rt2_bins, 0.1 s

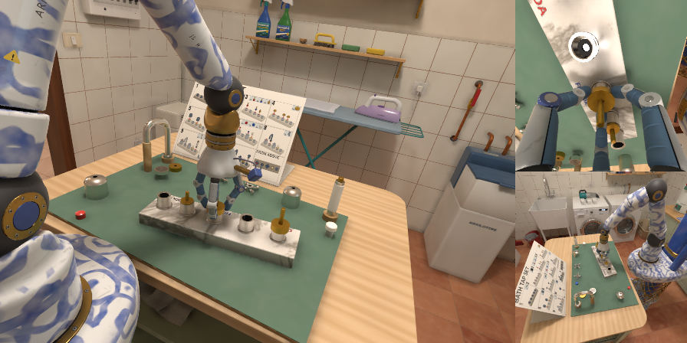R 419 -61 76, 0 0 -100, -79 61 0, 34, tips 0 -25 147, 21 12 146, -22 13 146. Base. Camera -48 -334 440, 84 33 -44, 42 -90 13

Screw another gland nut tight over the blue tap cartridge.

0 128 128 128 128 128 94 222 128 128 128 128 128 129 128 128 128 128 128 128
